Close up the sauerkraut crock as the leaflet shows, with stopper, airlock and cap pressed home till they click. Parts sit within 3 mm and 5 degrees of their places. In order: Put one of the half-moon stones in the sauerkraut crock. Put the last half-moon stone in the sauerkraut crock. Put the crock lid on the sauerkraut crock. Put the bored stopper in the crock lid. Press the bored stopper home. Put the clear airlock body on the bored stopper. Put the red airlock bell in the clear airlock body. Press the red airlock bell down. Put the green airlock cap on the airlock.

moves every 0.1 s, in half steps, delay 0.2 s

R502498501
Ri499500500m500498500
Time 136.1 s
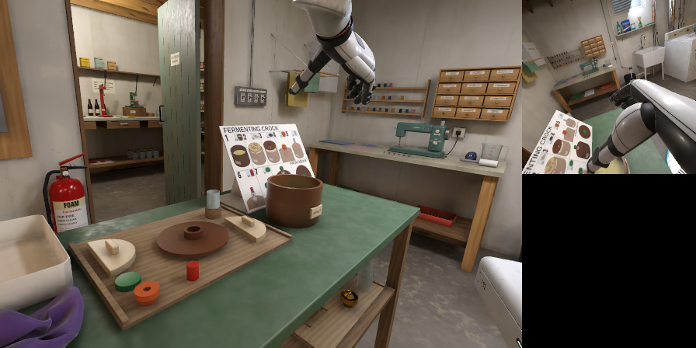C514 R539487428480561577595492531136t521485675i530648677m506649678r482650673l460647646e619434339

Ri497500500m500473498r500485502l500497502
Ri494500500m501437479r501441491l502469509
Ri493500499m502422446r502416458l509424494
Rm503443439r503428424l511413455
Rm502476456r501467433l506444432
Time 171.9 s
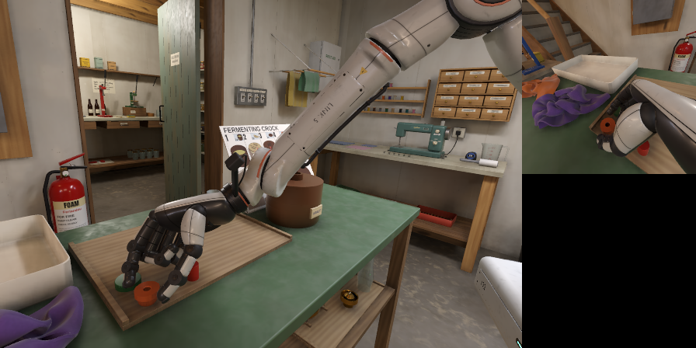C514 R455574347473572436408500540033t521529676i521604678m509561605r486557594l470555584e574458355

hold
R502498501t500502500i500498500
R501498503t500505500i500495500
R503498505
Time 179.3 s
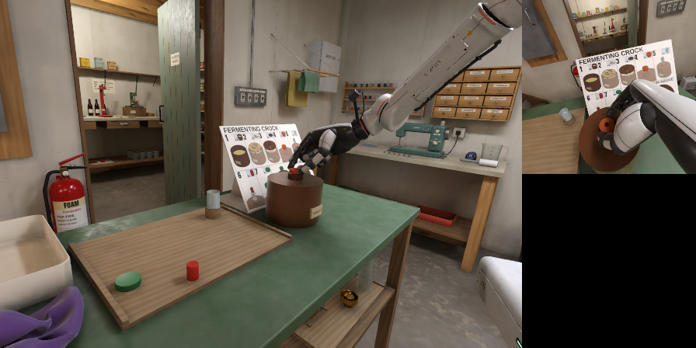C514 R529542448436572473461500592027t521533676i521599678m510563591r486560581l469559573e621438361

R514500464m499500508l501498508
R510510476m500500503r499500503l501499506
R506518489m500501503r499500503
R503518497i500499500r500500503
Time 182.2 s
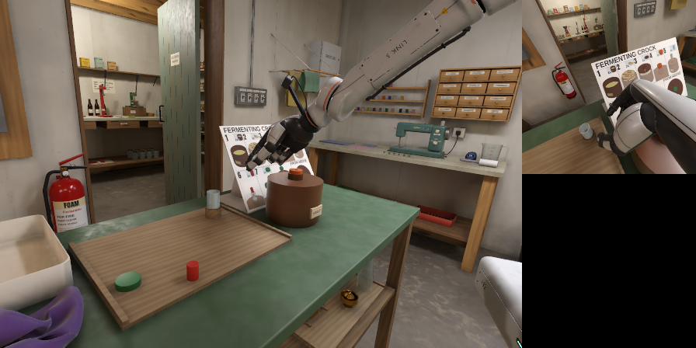C514 R491541438433574492492504600027t521533676i522601678m509562605r486557594l470556585e608439356

R431552492505526504500
R450554492505522504500
R472548495503514503500
R488542498502506501500
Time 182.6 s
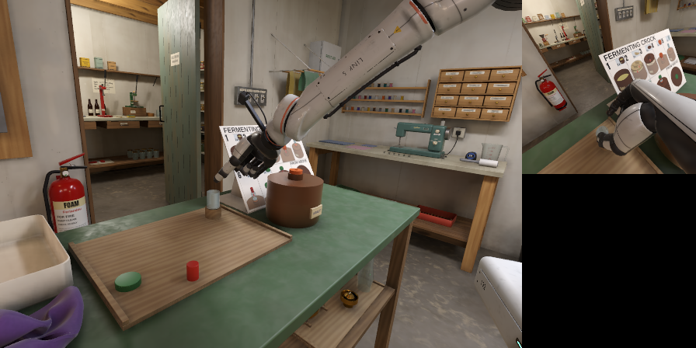C514 R472550437431572508514502599027t521533676i522601678m509562605r486557594l470556585e590447358

R498536499
R503534499
R504526501
R504522501
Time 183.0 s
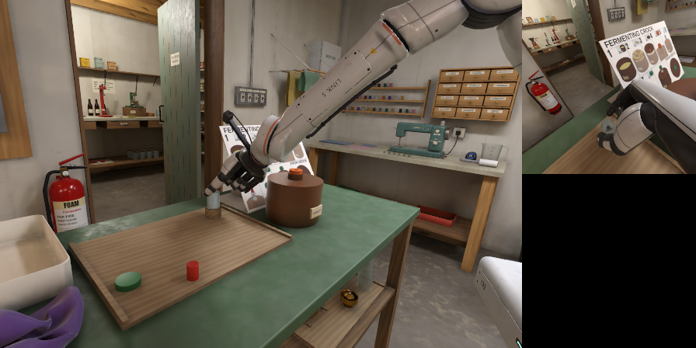C514 R468560437432572514520500598027t521533676i522601678m509562605r486557594l470556585e582453360

R502512501
hold
R503498499
hold
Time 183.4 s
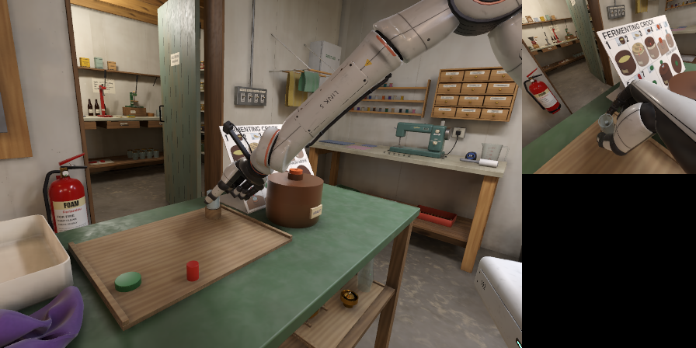C514 R468565437432571514520500598027t521533676i522601678m509562605r486557594l470556585e580455361

hold
hold
R502498501
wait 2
R504498501t500505500i500496500
R503500503
hold
R502498501t500503500i500496500
Rt500503500
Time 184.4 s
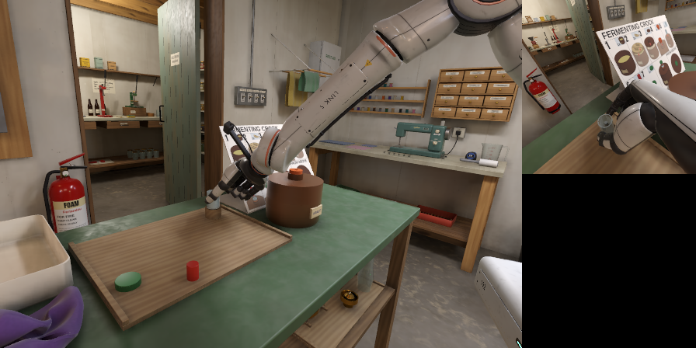C514 R468565437432572514520500598023t522536676i522598678m509562605r486557594l470556585e580455361

Ri500496500
Rt500499500i500496500
Rt500501500i500498500l500500499
Rt500507498i500494498m500500497r500500497l500500497
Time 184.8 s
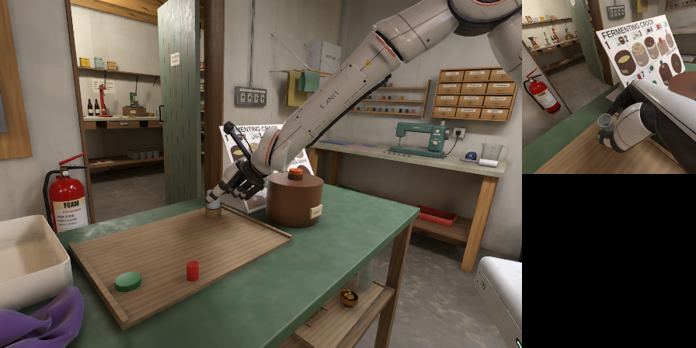C514 R468565438432572514520500598019t522539676i522595678m509562605r486557594l470556585e580455361

R503496499t501513497i501491497m500500495r500500496l501500496
R503484499i501490497r500500496l501501496
R503466499i501489498m500500495r500500496l501501496
R506448500500502500500t501511498m500500496r500500496l501501496
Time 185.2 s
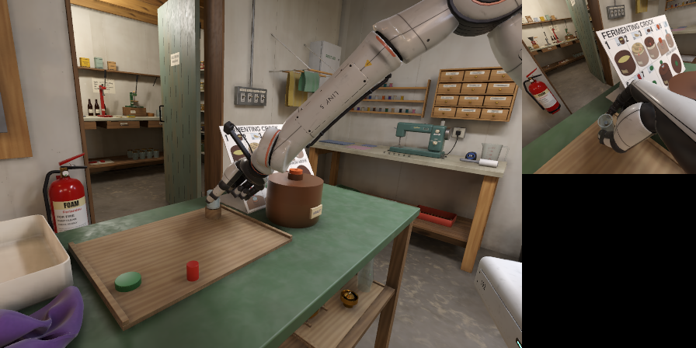C514 R468565438432572514520500598017t522539676i522594678m509562603r486557592l469556583e580455361

R516438501500506500500m500500496r500501496
R539428504500510500500m500500496r500501496l500501497
R561426507500514500500m500500496r500501496l500501497
R579428509500518500500m500500496r500501496l500501497
